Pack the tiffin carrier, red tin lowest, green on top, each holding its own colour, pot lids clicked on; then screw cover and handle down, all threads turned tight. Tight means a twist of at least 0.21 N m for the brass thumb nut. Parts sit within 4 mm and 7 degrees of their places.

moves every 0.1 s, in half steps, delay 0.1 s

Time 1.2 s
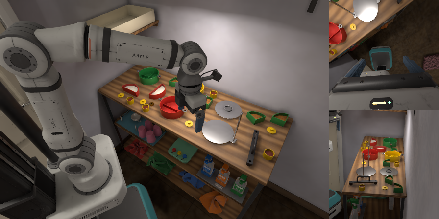C544 R511622362500600499541499409110e421542347

hold
B502500496
B507500487
B513500472
R503502499 B520499454
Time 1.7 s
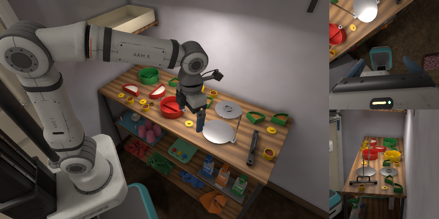C544 R513621362500600499540499409110e422542347

R501500498 B526499436
B532498421
B536497409
R501500498 B539496398
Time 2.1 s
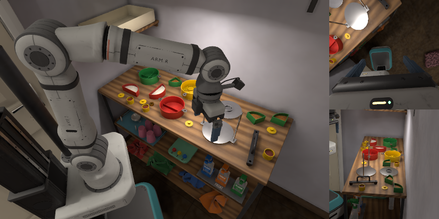C544 R527621348500600499526499404110e436542348

B540494392
B539494391
B539491395
B538489406
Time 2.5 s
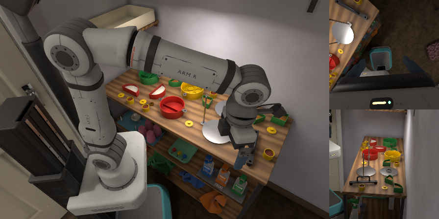C544 R541621323500600499502499400110e453542344

B533489417
B526489431
B522485458
R502502496 B515484476
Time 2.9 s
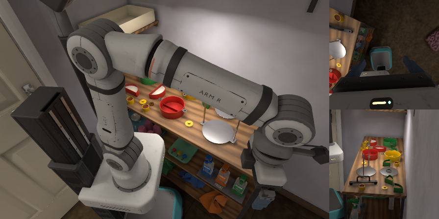C544 R546621302500600499483499401110e462542341

R498500504 B507483490
R497498507 B501482508
R499500502 B498482525
B498482543
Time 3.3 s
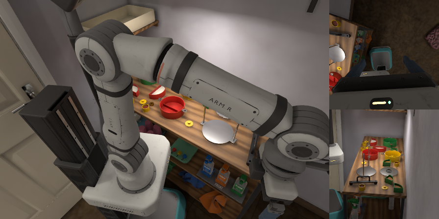C544 R549622299500600499480499402110e467542340

B497482560
R502500501 B497482571
B497483570
B498485559
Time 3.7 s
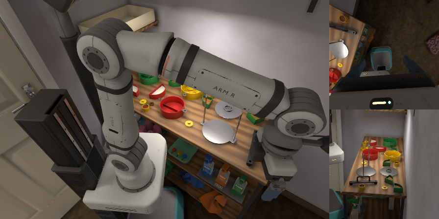C544 R553621313500600499493499400110e467542342

B498484542
hold
R499500497
hold
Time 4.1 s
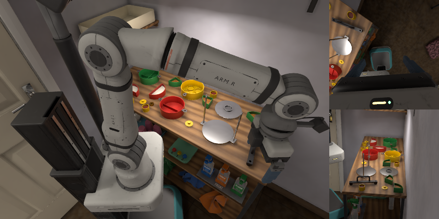C544 R555622320500600499499499400110e467542344

hold
hold
hold
hold
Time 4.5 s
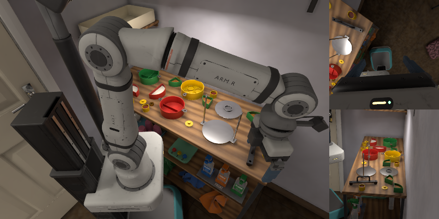C544 R555622320500600499500499400110e467542344

R494506515500502500460 B500500500
R487514536500506500460
R477524562500510500460
R468534584500512500460
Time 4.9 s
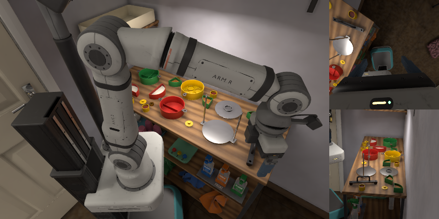C544 R553625327500600499496499400090e464542345

R460542603502514501460
R458546613502516501460
R455546614502516501460
R453548615502516501460
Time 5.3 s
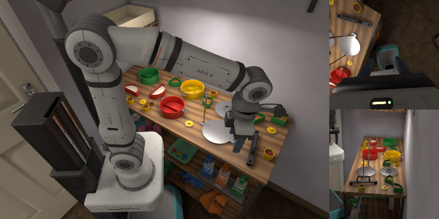C544 R544634349500600499485499401054e457541347

R453548615503516499468
R453548615500518500500
R449548613500518500500
R447548612502518501500
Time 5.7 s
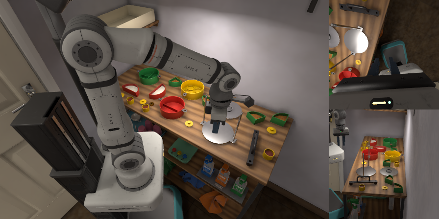C544 R534643372500600499474499404022e455541347

R443550611502516501500
R440550609502516501500
R436550607502516501500
R433548604502518501500
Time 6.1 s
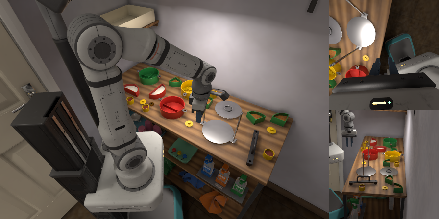C544 R522654394500600499463499407022e459541350

R430550601502518501500
R428552600502516501500
R425552598502516501500
R423552597502516501500
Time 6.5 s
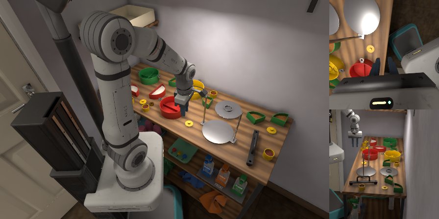C544 R507664414500600499452499412022e464542360

R423552597502518501500
R423554593502516501500
R428556586502516501500
R436556577502514501500
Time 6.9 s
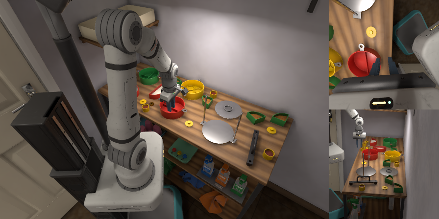C544 R491675432501600499442500418022e467546376

R454548556502510501500
R472540536
R488528519502502501500
R496518509
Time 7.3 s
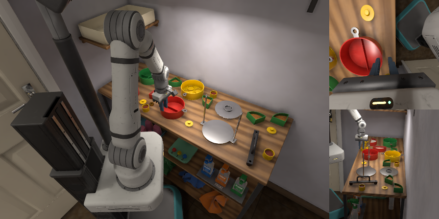C544 R484683441501600500438500421022e467550387

hold
R500502500
hold
hold
R503514503
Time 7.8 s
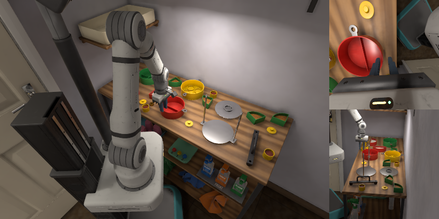C544 R484685441500600500438500421022e467551388

R503532508
R503546508
R503546503
R501536498
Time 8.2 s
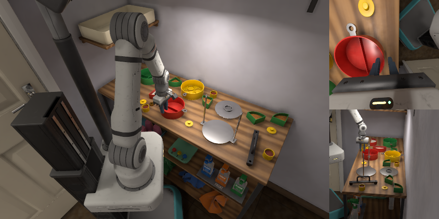C544 R485691442500600500438500421022e469555395

R501522498500500500478
R500508500
R500502500
hold
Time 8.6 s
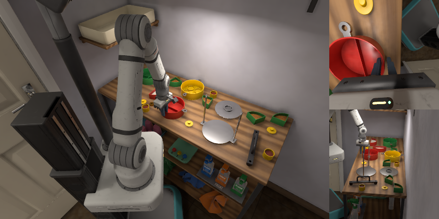C544 R485695442500600500438500421007e470556397

hold
hold
R500498500
R500486500
R504468500
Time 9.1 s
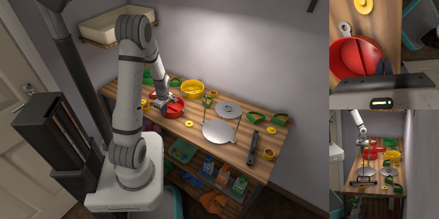C544 R485695442500600500438500421003e470556397

R520452498
R541440496502502501500
R569432493500504500500
R589428491500504500500
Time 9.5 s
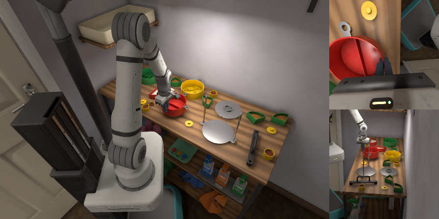C544 R490685442499600500438500422003e471551388

R602428490501504498500
R607430490501504498500
R607432490501504498500
R608434488501504498500
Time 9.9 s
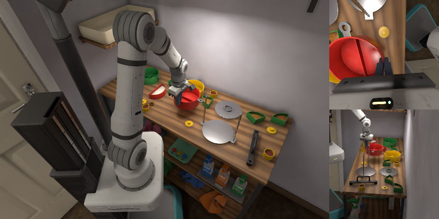C544 R511671439499600500435499424003e476549380

R609434486501504498500
R610436482501504498500
R609438480
R610438473501504498500
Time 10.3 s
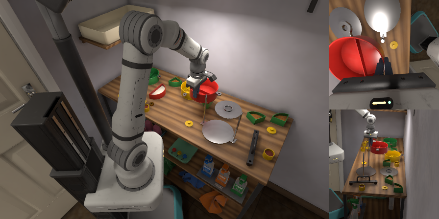C544 R533658436499600500433500426003e482550377

R608438468
R605442463
R597448463498502499500
R582454466
